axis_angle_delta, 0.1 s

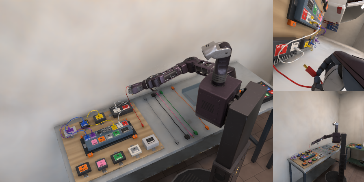R 624 38 195, 89 -7 -45, 6 100 -4, 0, tips 14 31 91, 16 44 92, 6 38 53, -9 36 47, -19 36 42. Base. Camera -308 954 1311, 52 -55 -65, -75 -65 -6

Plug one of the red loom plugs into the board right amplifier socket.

position: 2.7 3.5 -3.2; rotation: -0.15 -0.99 0.00 2.7; thumb: 0.2 1.3 -0.7; index: 0.3 -1.2 -0.8; middle: 0.0 0.0 0.0; ring: 0.0 -0.1 0.0; little: 0.0 0.0 0.0
base: 0.0 0.0 0.0
